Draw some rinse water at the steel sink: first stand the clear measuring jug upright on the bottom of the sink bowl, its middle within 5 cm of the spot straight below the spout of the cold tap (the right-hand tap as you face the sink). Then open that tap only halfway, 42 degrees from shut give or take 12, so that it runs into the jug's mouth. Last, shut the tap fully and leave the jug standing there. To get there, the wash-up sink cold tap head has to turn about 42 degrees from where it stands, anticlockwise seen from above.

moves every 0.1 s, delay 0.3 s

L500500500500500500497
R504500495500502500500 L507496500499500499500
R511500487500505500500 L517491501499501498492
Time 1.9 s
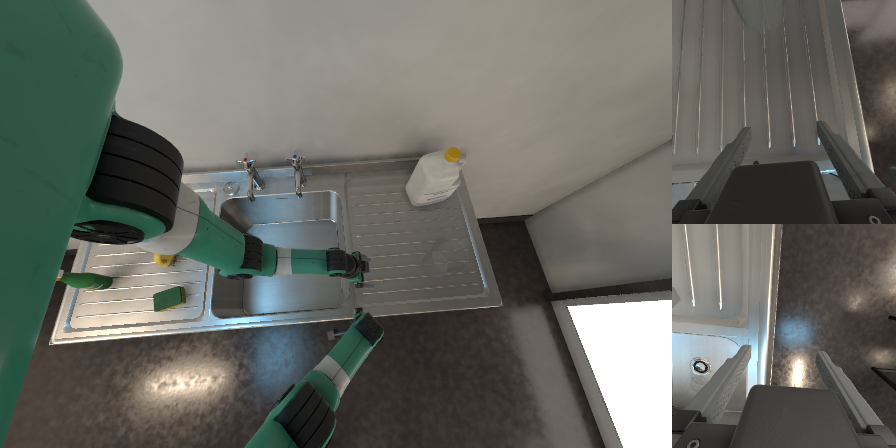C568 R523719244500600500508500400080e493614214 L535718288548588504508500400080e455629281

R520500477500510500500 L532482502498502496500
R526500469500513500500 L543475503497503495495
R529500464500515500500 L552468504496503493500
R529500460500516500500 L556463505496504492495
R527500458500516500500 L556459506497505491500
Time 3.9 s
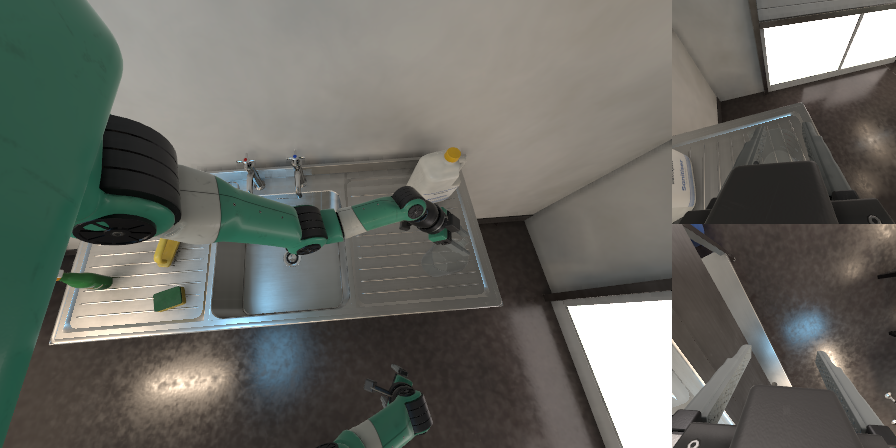C568 R546719206500600500459500409080e504614194 L594663298577561481482493402044e489619292

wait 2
B501499502
B506494511
B515485528
B525476546
B532469558
B535466563
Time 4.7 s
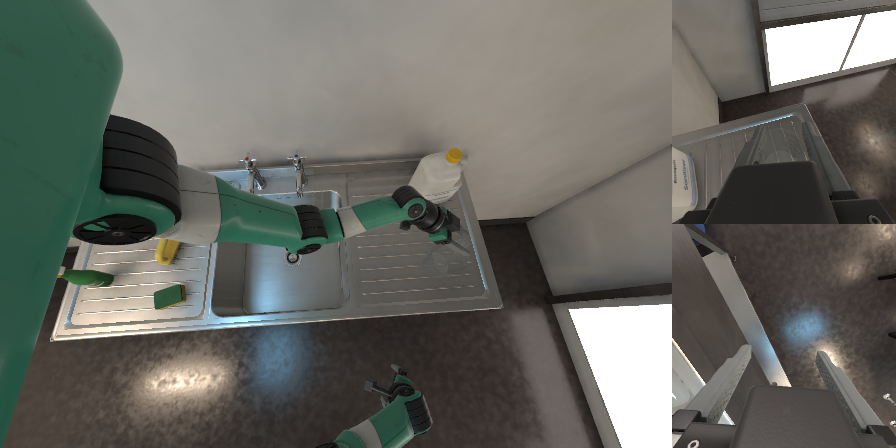C568 R546719206500600500460500408080e504614194 L594663299577561482483493402044e489619292

B534467561
B529472553
B521480538
B511490520
hold
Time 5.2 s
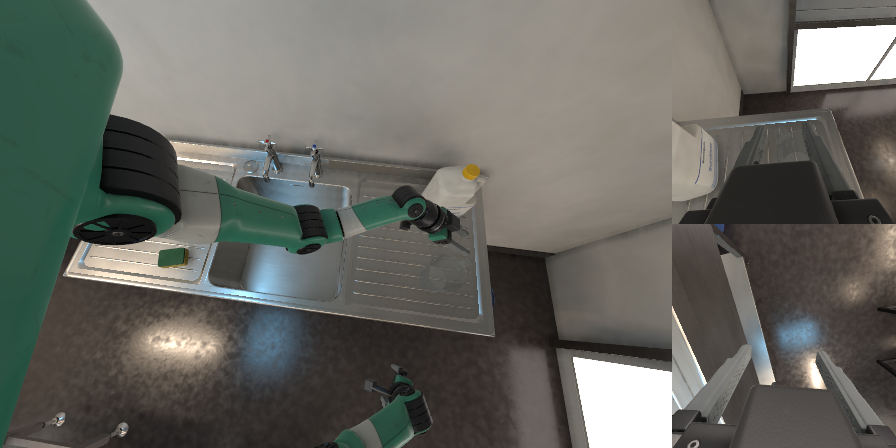C569 R545718205500600500461500408080e500614193 L592662298577561483484492402044e486618292

hold
L500500500
hold
hold
R500501500 L500501500
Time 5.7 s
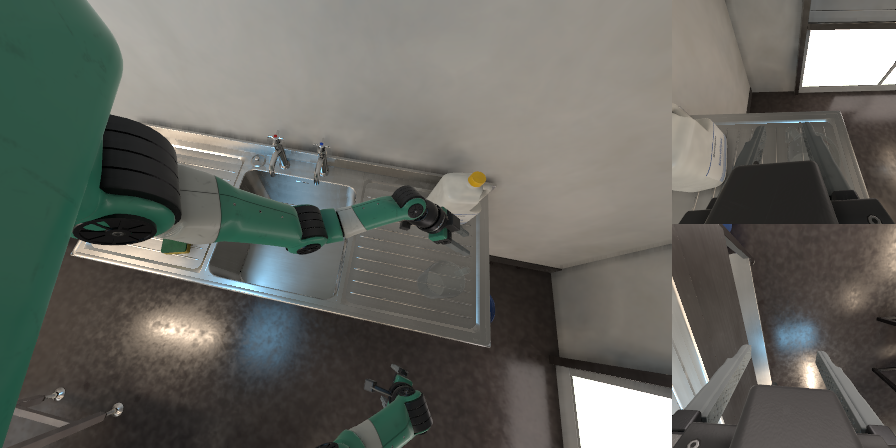C569 R541721203500600500459500409080e499617191 L590665295577561481482493402044e484622290

R500505500e500505500 L500505500e500505500
R500511500e499512500 L500512500e500512500
R500520500e502518501 L500520500e500520500
R500528500e514513504 L500527500e500524500
R501533500e515515504 L500532500e500527500
R501532500e510520503 L500532500e500528500
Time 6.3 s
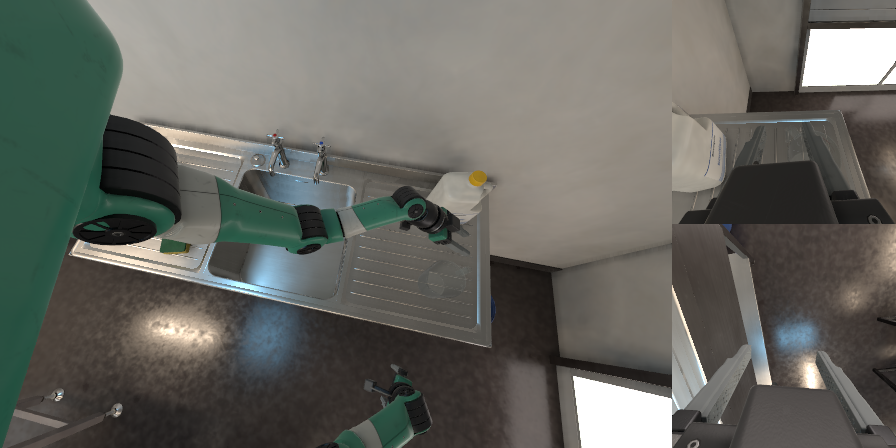C569 R531720208500600500458500409080e489614197 L581664299577561480480493402044e476619295

R501531500e503526501 L500531500e500528500
R501530500e500528500 L500529500e500528500
R501530501e500529500 L500529500e500528500
R501529500e500529500 L500528500e500528500
R501530500e499529500 L500529500e500528500
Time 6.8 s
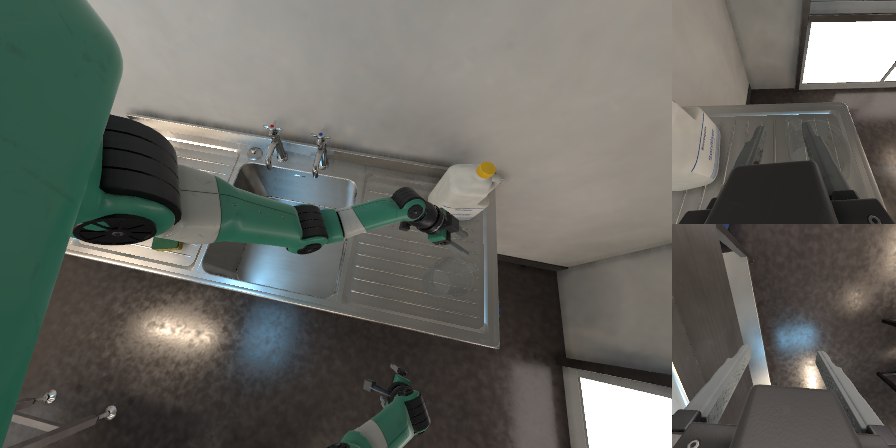C569 R540723206501600500459501409080e503613195 L590667298577561481482493402044e484620293

R501530500e500529500 L500529500e500528500
R500527500e497531499 L500526500e499529500
R500521501e484539496 L500520500e499527500
R501512501e484530496 L500512500e499518500
R500505500e489517497
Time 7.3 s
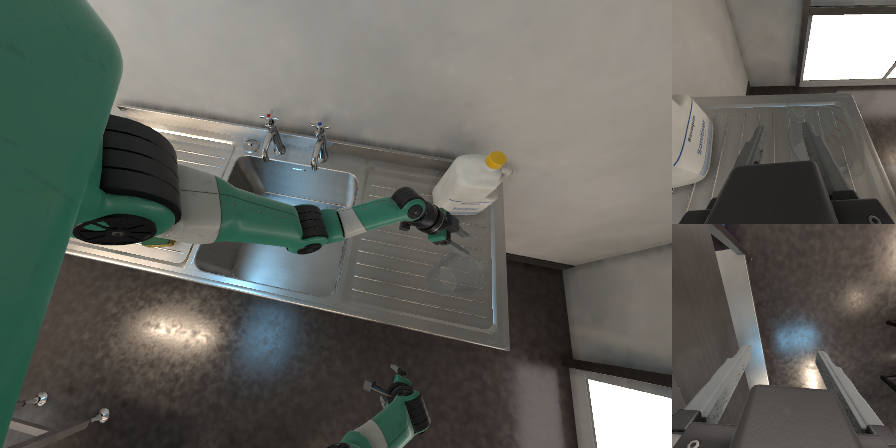C569 R538720209501600500459501409080e500610198 L588664300577561481481493402044e483618296

Re498503499 L500501500
hold
hold
hold
L503508498
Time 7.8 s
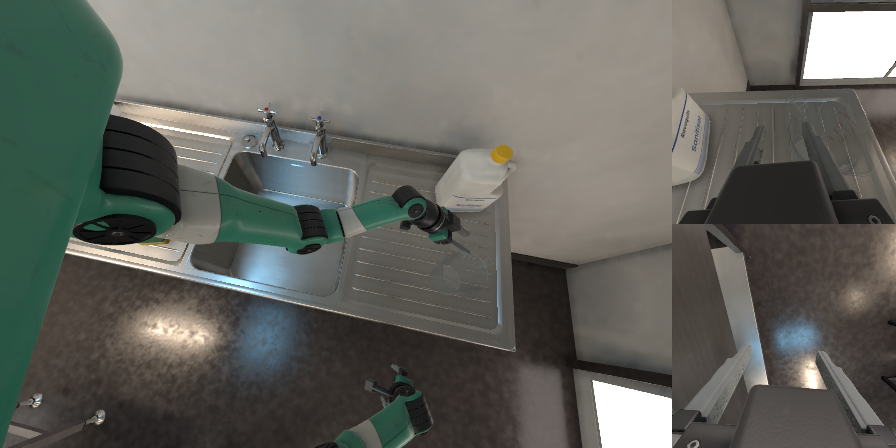C569 R538717201500600500458500409080e496613190 L589661292577561480480493402044e483617288

L507517495500501500497
L512525492
L514529490
L512527491500501500500
L509522492
L505513496
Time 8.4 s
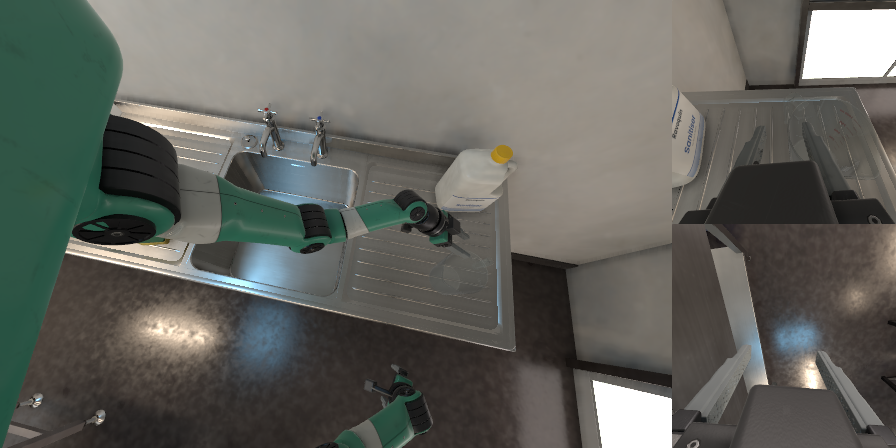C569 R538717201500600500458500409080e496613190 L591666291576561479479492402041e486616289

L503506499
hold
L500501500500500501460
L500501500
hold
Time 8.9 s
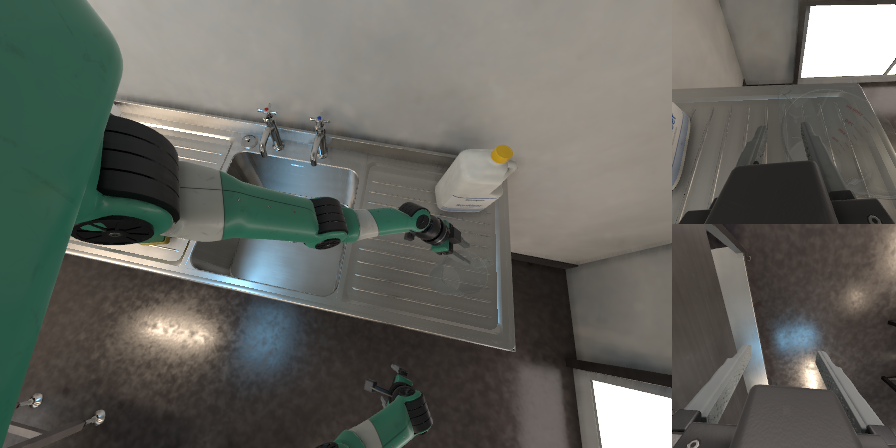C569 R538717201500600500458500409080e496613190 L594674288576561478479492403041e493610289

hold
hold
hold
hold
hold
